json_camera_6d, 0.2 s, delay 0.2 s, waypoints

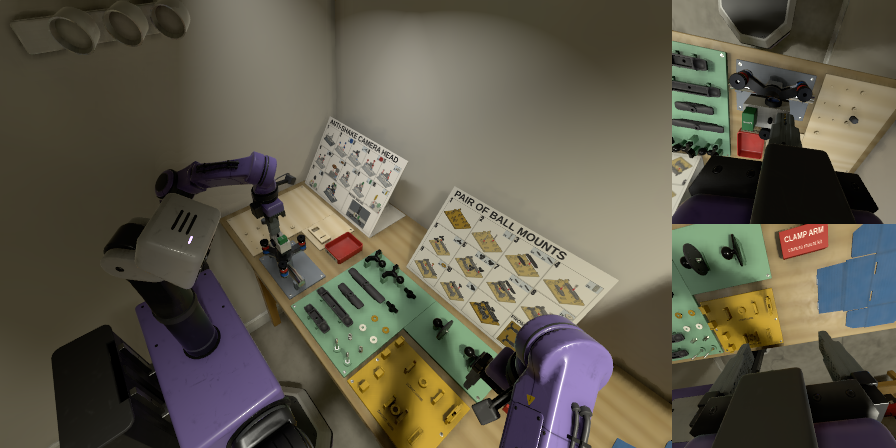R 272 306 514, 2 71 70, 61 55 -57, 94. L -183 16 905, 2 71 70, -62 -54 57, 1. Base. Camera 811, -2 -71 -70
{"right": {"position": [0.272, 0.306, 0.514], "rotation": [0.792, -0.439, 0.424, 0.610, 0.547, -0.573], "gripper": 0.094}, "left": {"position": [-0.183, 0.016, 0.905], "rotation": [-0.788, 0.442, -0.429, -0.616, -0.542, 0.572], "gripper": 0.001}, "base": [0.000, 0.000, 0.000]}

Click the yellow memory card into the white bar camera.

{"right": {"position": [0.272, 0.306, 0.514], "rotation": [0.792, -0.439, 0.424, 0.610, 0.547, -0.573], "gripper": 0.094}, "left": {"position": [-0.183, 0.016, 0.905], "rotation": [-0.792, 0.437, -0.426, -0.610, -0.546, 0.574], "gripper": 0.008}, "base": [0.000, 0.000, 0.001]}
